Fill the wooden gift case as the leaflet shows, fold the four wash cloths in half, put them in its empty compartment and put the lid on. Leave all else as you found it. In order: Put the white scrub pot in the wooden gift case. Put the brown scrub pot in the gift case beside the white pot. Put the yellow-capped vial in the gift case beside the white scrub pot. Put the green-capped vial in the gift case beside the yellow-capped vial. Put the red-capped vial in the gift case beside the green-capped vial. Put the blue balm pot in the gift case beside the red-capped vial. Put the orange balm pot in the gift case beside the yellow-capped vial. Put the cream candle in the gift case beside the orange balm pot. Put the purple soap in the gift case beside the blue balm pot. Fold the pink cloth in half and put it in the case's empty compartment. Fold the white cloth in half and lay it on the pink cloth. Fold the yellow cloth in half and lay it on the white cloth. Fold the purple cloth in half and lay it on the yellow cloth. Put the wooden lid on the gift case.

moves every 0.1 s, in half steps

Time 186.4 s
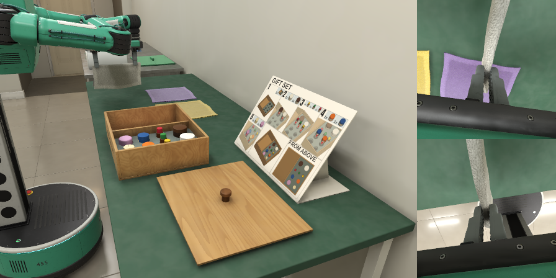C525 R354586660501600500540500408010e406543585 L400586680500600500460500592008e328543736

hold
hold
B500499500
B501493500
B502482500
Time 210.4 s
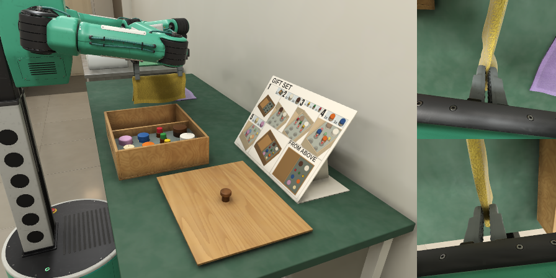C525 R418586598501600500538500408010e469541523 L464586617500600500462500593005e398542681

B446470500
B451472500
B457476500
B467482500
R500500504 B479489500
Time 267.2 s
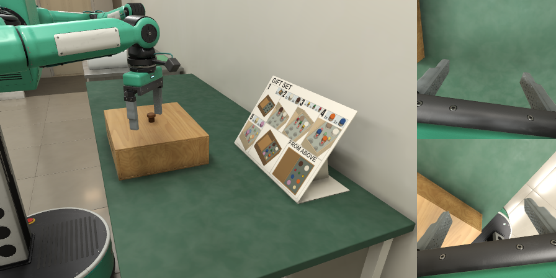C525 R461572442500600499467499406110e389523385 L419571619501600500462500592107e353535682

hold
R498498502
hold
L498500502
hold
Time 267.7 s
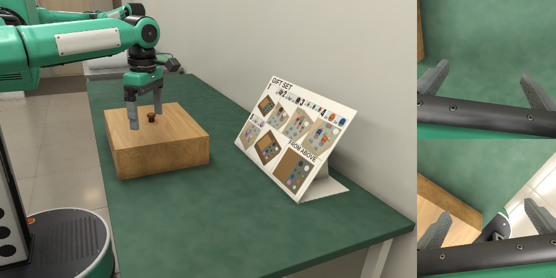C525 R461572442500600499467499406110e389523385 L419571619501600500461500592107e353535682

hold
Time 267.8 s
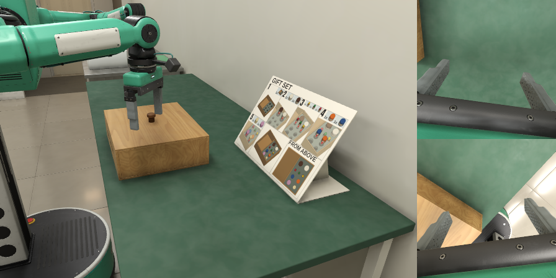C525 R461572442500600499467499406110e389523385 L420571619500600500461500592107e353535682

hold
hold
hold
hold
hold
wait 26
done
